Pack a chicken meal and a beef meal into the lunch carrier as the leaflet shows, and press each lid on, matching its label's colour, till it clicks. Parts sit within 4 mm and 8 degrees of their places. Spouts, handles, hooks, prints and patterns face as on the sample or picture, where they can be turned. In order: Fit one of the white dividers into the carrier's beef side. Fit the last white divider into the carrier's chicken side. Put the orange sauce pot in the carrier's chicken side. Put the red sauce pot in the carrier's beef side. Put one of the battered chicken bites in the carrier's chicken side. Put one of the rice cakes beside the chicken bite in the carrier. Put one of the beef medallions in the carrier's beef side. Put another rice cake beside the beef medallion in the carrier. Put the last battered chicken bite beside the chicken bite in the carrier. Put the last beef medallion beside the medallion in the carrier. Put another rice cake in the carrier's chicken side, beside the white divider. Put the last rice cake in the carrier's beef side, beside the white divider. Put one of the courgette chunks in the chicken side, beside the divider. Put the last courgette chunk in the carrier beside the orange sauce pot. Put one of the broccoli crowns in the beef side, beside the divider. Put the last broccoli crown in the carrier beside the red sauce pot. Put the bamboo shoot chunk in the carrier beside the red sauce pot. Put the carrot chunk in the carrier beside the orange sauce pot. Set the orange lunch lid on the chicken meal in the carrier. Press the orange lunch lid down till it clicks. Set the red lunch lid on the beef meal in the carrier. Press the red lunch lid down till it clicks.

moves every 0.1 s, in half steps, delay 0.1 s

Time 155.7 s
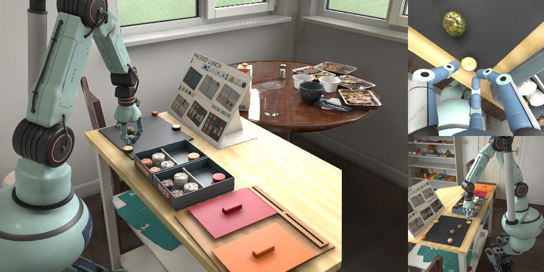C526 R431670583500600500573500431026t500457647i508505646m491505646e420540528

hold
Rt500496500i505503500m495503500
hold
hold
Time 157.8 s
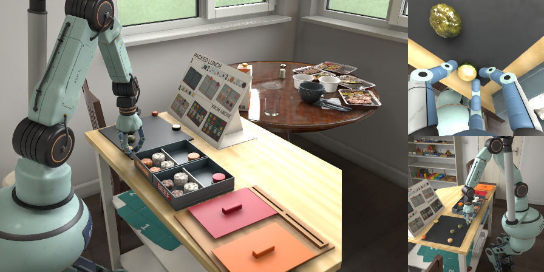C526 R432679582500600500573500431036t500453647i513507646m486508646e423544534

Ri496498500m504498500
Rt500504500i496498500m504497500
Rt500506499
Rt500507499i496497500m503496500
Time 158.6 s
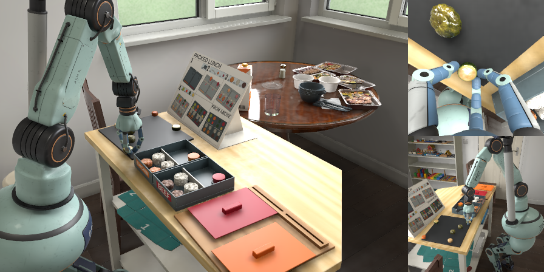C526 R432678582500600500573500431028t500456646i509506648m491506648e423544534

hold
R500484500
R500464500
R509438497502498501500
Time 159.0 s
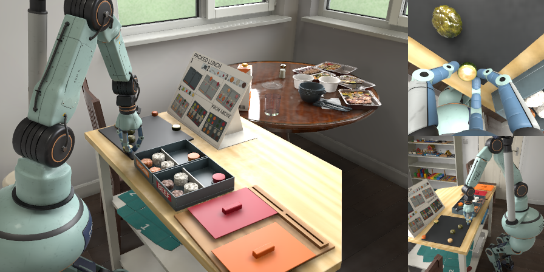C526 R431676582500600500573500431027t500457646i509506648m491506648e422543533

R524422492502494504500
R560428481504492505500
R595448471503492507500
R617470463505490508500
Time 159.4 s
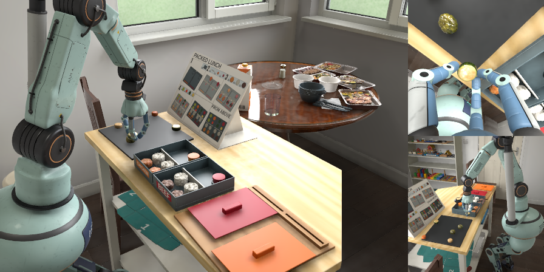C526 R441661580497600503576504435027t500457646i509506648m491506648e421538522

R620492461505488508500
R621508459506490506500
R614520464506490506500
R584534473504490505500
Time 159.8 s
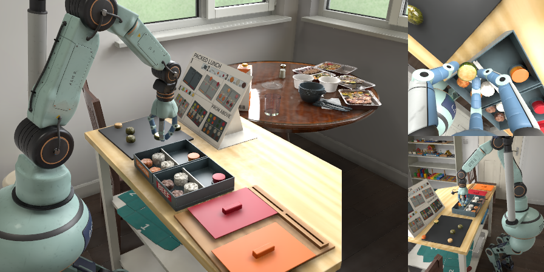C526 R466660571490599507580512441027t500457646i509506648m491506648e429539518

R553542484503492502500
R524528492
hold
hold
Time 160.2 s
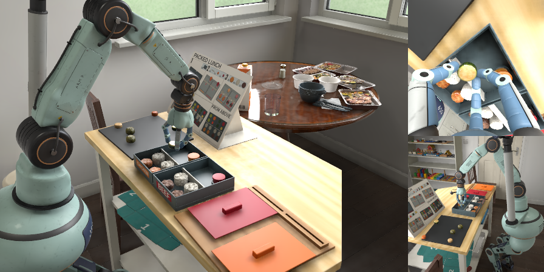C526 R476666568487599508582516445027t500457646i509506648m491506648e438545520

hold
R497518501
R496534502
R499536502
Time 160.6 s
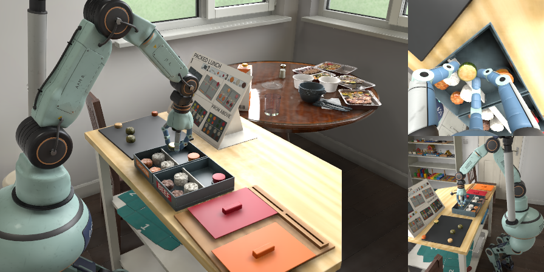C526 R476669568487599508582515445027t500457646i509506648m491506648e438545521

R500532500
R500526500
R498520499
R498514499
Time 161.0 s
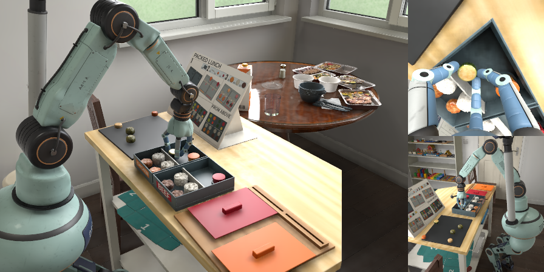C526 R476675569487599508582515445027t500457646i509506648m491506648e441548523

R500508500
hold
hold
hold
Rt500493500i504502500m497502500
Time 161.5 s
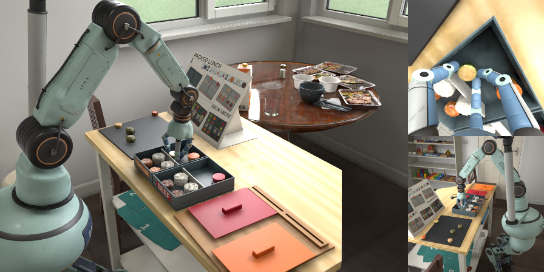C526 R476677568487599508582515445027t500457646i509506648m491506648e442549524

Rt500490500m496502500
Rt500488499i504502500m496502500
Rt500497500i503502500m498501500
Rt500504500i501501499
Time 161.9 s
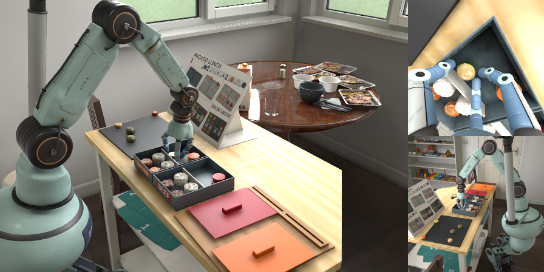C526 R476677568487599508582515445038t500447646i512507648m488508648e442549524

Rt500509501
Rt500506500m500500499
Rt500502500
hold
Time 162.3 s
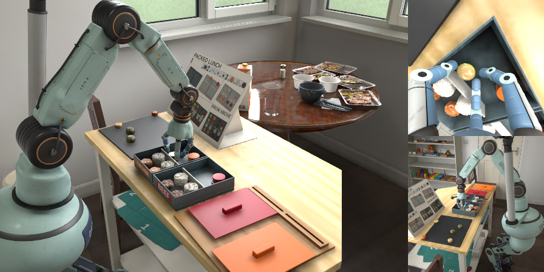C526 R476677568487599508582515445035t500454647i513508647m487508647e442549524

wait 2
R500488500
R500474500
R500454500
R500442504
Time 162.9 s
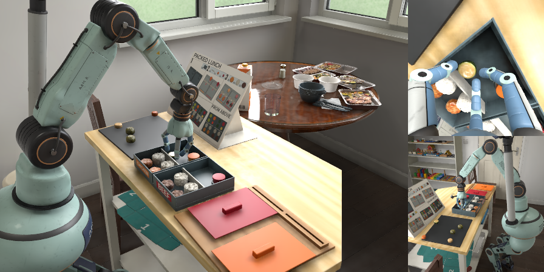C526 R476674568487599508582515445035t500453646i513508647m487508647e441548523

R497438534498504499500
R497444567497506498500
R496468595496508495500
R496490609496512495500
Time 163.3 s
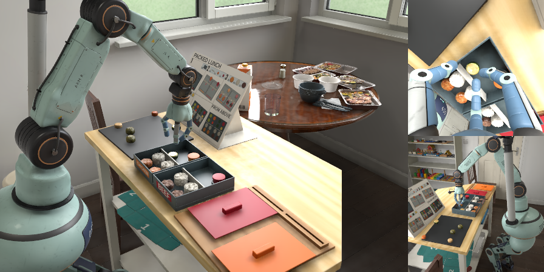C526 R476661576489599507581513443035t500453646i513508647m487508647e436545522

R496500617496514495500
R495502618496514495500
R493504617496514495500
R494508615497514493500
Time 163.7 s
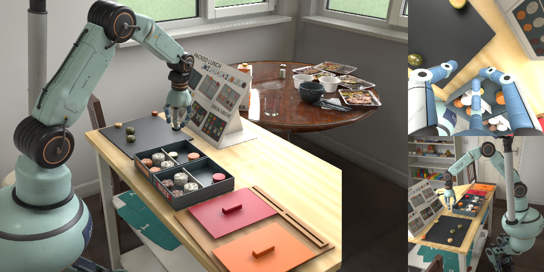C526 R475660600493600504575508435035t500453646i513508647m487508647e437552536

R495518611497512493500
R495528599497512493500
R498540570499510494500
R498542539499508497500
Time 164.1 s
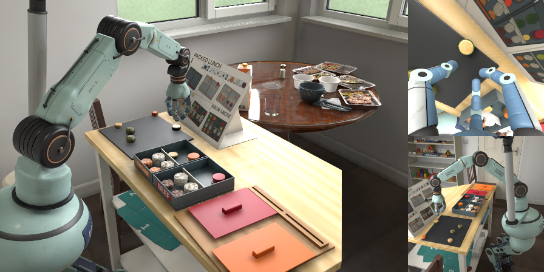C526 R474664624498600501569502427035t500453646i513508647m487508647e438567553

R500526514499504497500
hold
hold
hold
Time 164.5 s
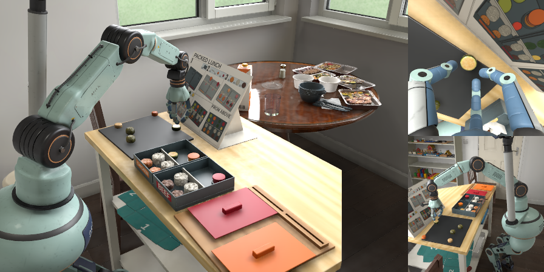C526 R474670630500600500566499425035t500453646i513508647m487508647e438573558

R501518503
R501534506
R501536506
R501530503
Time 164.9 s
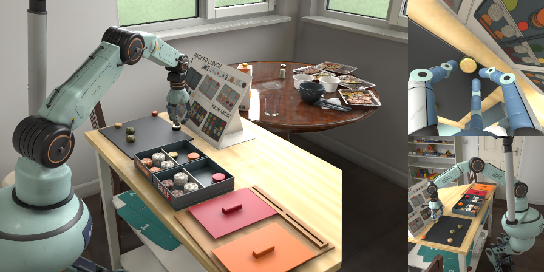C526 R474673630500600500566500425035t500453646i513508647m487508647e438575559

R501522498
R501516498
hold
hold
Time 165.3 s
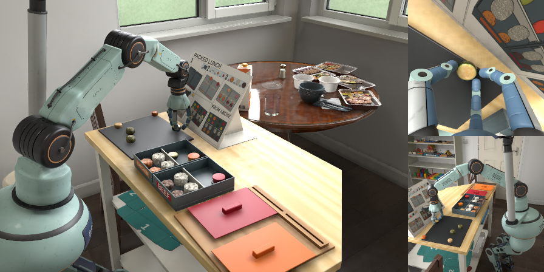C526 R474678630500600500566500425036t500453646i513508647m487508647e439577561

hold
Rt500504500i496497500m504497500
hold
Rt500503500
Rt500504500i497498499m504497499
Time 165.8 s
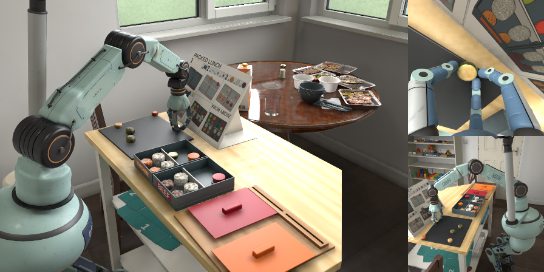C526 R474679630500600500566500425031t500455646i511507647m489507647e439577561

Rt500506500i496496498m504496499
Rt500507500i495495498m504496499
Rt500508500i495495498m505495498
Rt500509499m506494496
Rt500510498i494495497m506493496
hold
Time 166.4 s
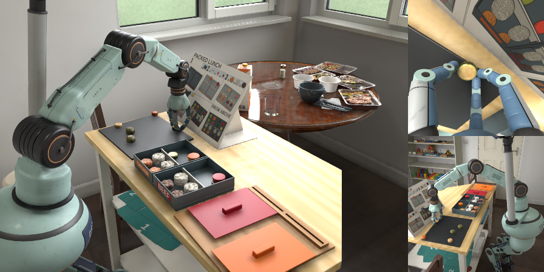C526 R474678630500600500566500425027t500456647i509505648m491506648e439577560

hold
R500486500
R499466497502502501500
R501440491503506502500
R504424479504510500500
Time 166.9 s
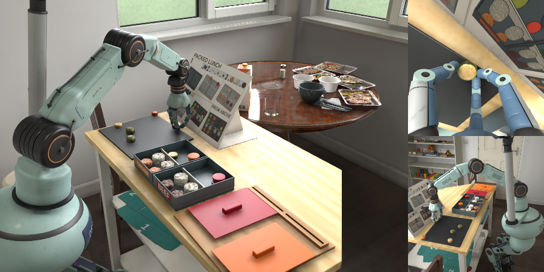C526 R474675630500600500566500425027t500457647i509505648m491506648e439575559

R510426444506516502500
R515442407507520504500
R519466386507522504500
R520488377507524504500
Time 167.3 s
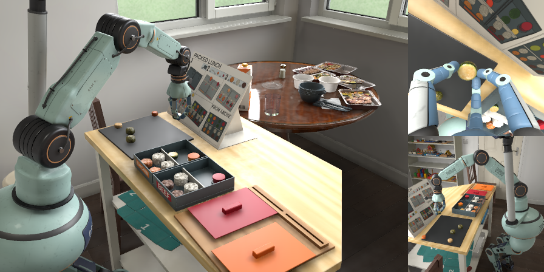C526 R476660619499600505557505418027t500457647i509505648m491506648e437561547

R519500374508524505500
R521502375508524505500
R520508380507522504500
R518520388507520504500
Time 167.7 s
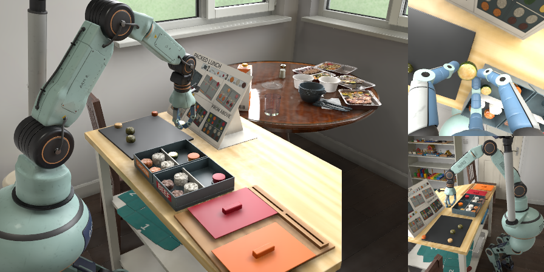C526 R480659592497599513541513410027t500457647i509505648m491506648e437547528

R514532416504518505500
R509538449502516504500
R504526479
R500510493
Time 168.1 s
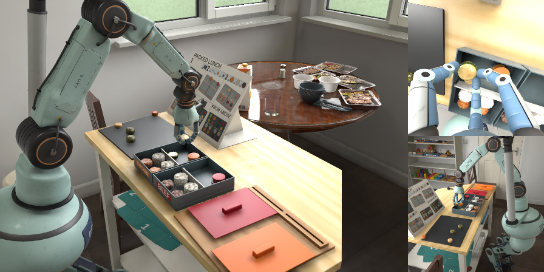C526 R483665573496598518527518405027t500457647i509505648m491506648e438545519

R498500499500500500500
R500500500
hold
hold
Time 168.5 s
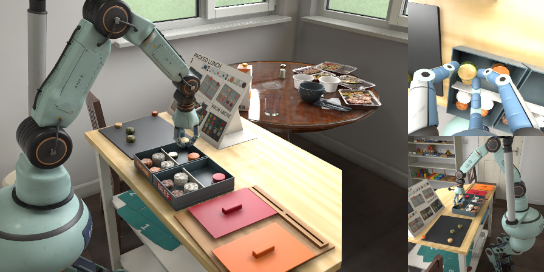C526 R483666572496598518526518405027t500457647i509505648m491506648e438545519

hold
R501516503499498502500
R502532501
R502536501500498500500
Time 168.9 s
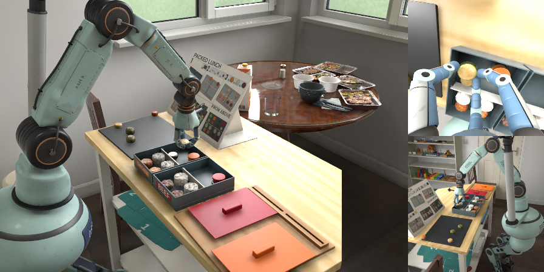C526 R483669572495598517527518405027t500457647i509505648m491506648e439546520

R500534500
R500526500
R500520500
R500512500
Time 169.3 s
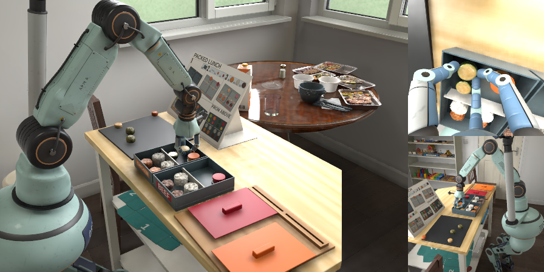C526 R483675573495598517528518406027t500457647i509505648m491506648e442549523

R500506500
hold
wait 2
R500500500t500493500i504502500m497502500
Rt500490500m496502500
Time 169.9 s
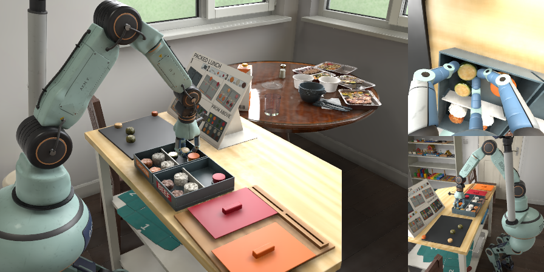C526 R483677573495598517528518406027t500457647i509505648m491506648e443550523

Rt500488499i504502500m496502500
Rt500497500i503502500
Rt500504500
Rt500509500m500500499
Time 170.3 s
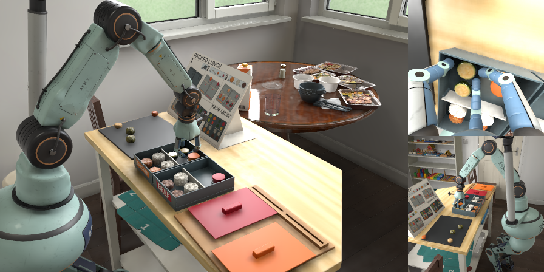C526 R483677573495598517528518406040t500446647i513507647m487508648e443550523

Rt500506500
Rt500502500i500499500
Ri500499499
Ri499499499
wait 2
R500490500i501500501
